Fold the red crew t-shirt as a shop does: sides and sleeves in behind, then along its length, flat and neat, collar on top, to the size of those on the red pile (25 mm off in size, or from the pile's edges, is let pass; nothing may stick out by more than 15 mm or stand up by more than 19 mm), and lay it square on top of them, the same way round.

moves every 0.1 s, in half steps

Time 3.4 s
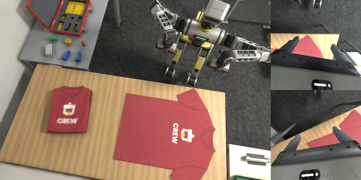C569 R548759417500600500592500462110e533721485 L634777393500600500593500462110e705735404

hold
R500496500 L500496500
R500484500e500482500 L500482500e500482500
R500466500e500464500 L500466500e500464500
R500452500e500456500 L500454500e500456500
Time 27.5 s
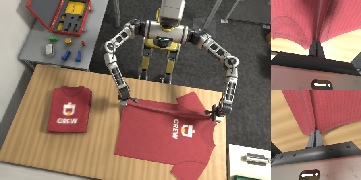C569 R481814349499600496484496401004e456736413 L636814323499600496516504599004e651745393

R499452504497500500500 L502452504497500500500
R497454506497500500500 L502452504497500500500
R500452506496500502500 L500452506497500500500
R500452506496500502500 L503452506496500499500
R500458506 L502458504497500500500
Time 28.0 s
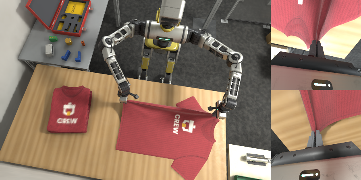C569 R481801350498600493484493402004e453730418 L637801324499600493517507598004e655740397

R499464504497500500500 L500464503497500500500
R500472503 L500472503497500500500
R499480501 L501480501
R500490500 L501490501
hold
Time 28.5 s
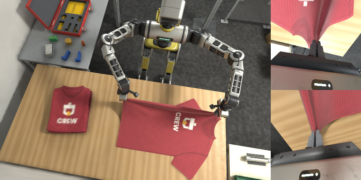C569 R481796350499600492484492402004e453727420 L637796325498600492516509598004e656737399

hold
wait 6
R497490503497500500500 L500490503497500500500
R497478506494500500500 L499478504
R495464509494500500500 L496464507494500500500
R493454510493500502500 L495454512493500502500
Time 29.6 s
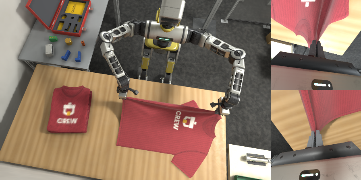C569 R480790352498599489484488402004e451725422 L636790326498599488517512598004e658736401

R492442515492500503500 L494444516490500502500e517478523
R491436519490502502500 L492436517490500502500
R490436520490502502500e485470538 L491434519490500502500
R490436520490500502500e486470539 L491436519490500502500
R488436522490500502500e486474539 L491436522492500500500
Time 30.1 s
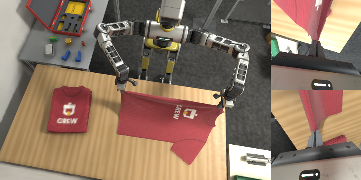C569 R478773357496598479484479404004e447717431 L634773331496598479516521596004e662731408

R488438522490500502500e485480538 L490436523492500500500
R487438523490500502500e485484538 L488438525490500502500
R487438523490500502500e486484539 L490440523490500502500
R487438526490500502500e486486539 L488440525489500501500
R487440526489500501500e485488540 L487438526487500502500
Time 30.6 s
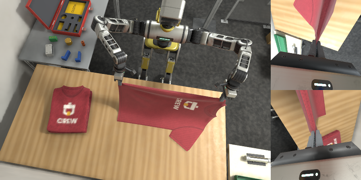C569 R474756363495595470484469406004e443713442 L631757337495595470516531594004e665728414

R486440528487500502500e485492543 L487440526487500502500
R484440526486500503500e485494543 L487440526486500501500
R483440528485500502500e485496543 L486440528485500502500
R482438529485500502500 L483438531485500502500
R482440532483500504500 L483438533485500502500
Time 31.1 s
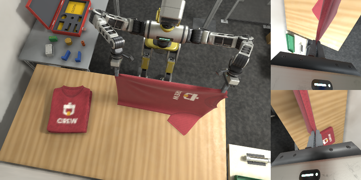C569 R470740371493590457485456411004e440711454 L627740345493590457515544589004e668726419

R480440533483500504500e479514532 L483440533485500502500
R480442536485500502500 L482442535485500502500
R480444536486500503500 L482444535485500502500
R482446538486500503500e486516528 L482446538485500502500
R482446540485500502500e484520523 L483448539485500502500
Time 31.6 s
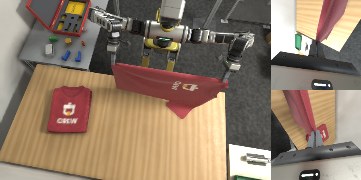C569 R465725381491583444487444419004e435715462 L622725355491583444514556581004e669724424

R482452540485502502500e484520523 L485450540485500502500
R484454542485502502500e487520520 L485452543485500502500
R485456543485500502500e488520522 L487456545485500502500
R485458546486500503500e488520519 L487460545485500502500e503500508
R485460549486500503500e489520517 L488462549486500503500e504504501
